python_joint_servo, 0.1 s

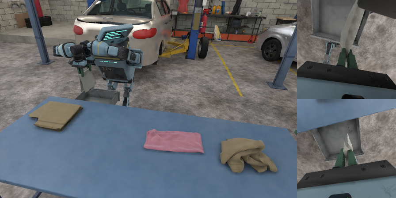R joints 144 22 -86 86 -72 102 67, 527 -85 1001, 0 0 -100, 0 -100 0, 10. L joints 148 0 -83 89 115 -97 93, 399 -82 1002, -1 0 -100, 1 -100 0, 7. Torso joints 290. Base. Camera 1740 692 1588, -85 -16 -51, -19 98 2
right.servo_j([2.521, 0.380, -1.507, 1.496, -1.251, 1.782, 1.166])
right.gripper.move(0.010)
left.servo_j([2.590, -0.003, -1.451, 1.558, 2.001, -1.688, 1.619])
left.gripper.move(0.007)
torso.move(0.290)
base.move(0.000, 0.000, 0.000)

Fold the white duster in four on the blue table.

right.servo_j([2.491, 0.430, -1.518, 1.563, -1.272, 1.756, 1.174])
right.gripper.move(0.006)
left.servo_j([2.561, -0.036, -1.471, 1.559, 1.971, -1.658, 1.630])
left.gripper.move(0.006)
